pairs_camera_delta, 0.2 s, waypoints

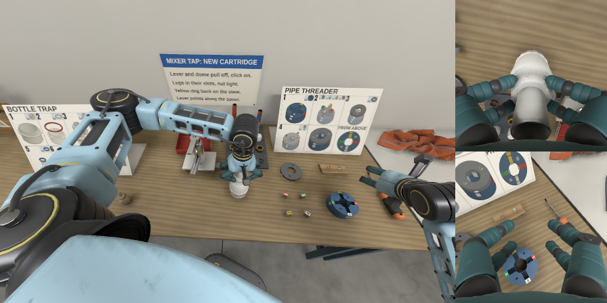R 479 90 478, 39 0 92, 84 42 -35, 46, tips 19 -31 131, 19 31 131, -19 31 131, -19 -31 131. L 44 92 541, 1 64 77, -100 7 -4, 31, tips 19 23 108, 19 -23 110, -19 -23 110, -19 23 110. Base. Head 25 50. Camera 1435, 0 -64 -77

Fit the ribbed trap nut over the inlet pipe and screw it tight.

R: position x=+0 y=-1 z=+1 rotation rx=-0.1 ry=+0.0 rz=+0.0 grip=-1 thumb thumb_x=+0 thumb_y=+0 thumb_z=+0 index index_x=+0 index_y=+0 index_z=+0 middle middle_x=+0 middle_y=+1 middle_z=+0 ring ring_x=+0 ring_y=-1 ring_z=+0 | L: position x=+0 y=-2 z=-2 rotation rx=-0.4 ry=-0.4 rz=+0.4 grip=-12 thumb thumb_x=+0 thumb_y=+1 thumb_z=+1 index index_x=+0 index_y=-1 index_z=+0 middle middle_x=+0 middle_y=-1 middle_z=+0 ring ring_x=+0 ring_y=+2 ring_z=+0 | base forward=+0 left=+0 turn_left=+0.0 | head pan=-0.1 tilt=+0.0
